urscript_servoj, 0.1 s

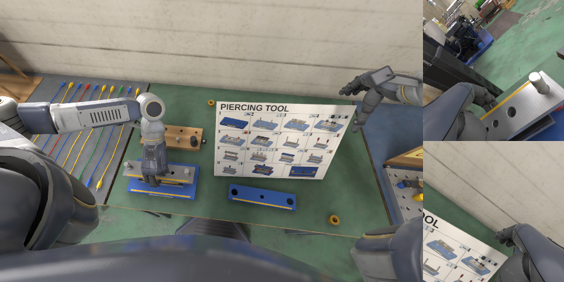R joints 70 63 -54 120 59 -101 27, 432 -300 326, 0 0 -100, 100 0 0, 96, tips 15 -12 123, 21 106 124, 4 106 125, -13 107 122, -28 104 102. L joints 56 74 -114 103 99 -92 -130, 268 215 100, 0 -6 -100, 100 3 0, 50, tips 15 -13 124, 24 -78 125, 7 -78 125, -10 -43 56, -22 -42 51. Torso joints 711. Base. Head 8 62. Camera 98 9 693, 46 7 -88, 14 -99 0
servoj([1.2220, 1.1082, -0.9399, 2.0943, 1.0214, -1.7647, 0.4712]) # right
rq_move(0) # right
set_thumb([0.015, -0.012, 0.123]) # right
set_index([0.021, 0.106, 0.124]) # right
set_middle([0.004, 0.106, 0.125]) # right
set_ring([-0.013, 0.107, 0.122]) # right
set_little([-0.028, 0.104, 0.102]) # right
servoj([0.9706, 1.2894, -1.9899, 1.8052, 1.7349, -1.5986, -2.2614]) # left
rq_move(122) # left
set_thumb([0.015, -0.013, 0.124]) # left
set_index([0.024, -0.078, 0.125]) # left
set_middle([0.007, -0.078, 0.125]) # left
set_ring([-0.010, -0.043, 0.056]) # left
set_little([-0.022, -0.042, 0.051]) # left
set_torso([0.711])
set_base([0.000, 0.000, 0.0000])
set_head([0.1394, 1.0807])

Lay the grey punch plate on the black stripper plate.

servoj([1.2236, 1.1065, -0.9406, 2.0947, 1.0208, -1.7638, 0.4698]) # right
servoj([0.9755, 1.2885, -1.9863, 1.8107, 1.7334, -1.6003, -2.2578]) # left
rq_move(161) # left
set_thumb([0.017, -0.038, 0.119]) # left
set_index([0.023, -0.066, 0.123]) # left
set_middle([0.006, -0.065, 0.122]) # left
set_ring([-0.011, -0.043, 0.056]) # left
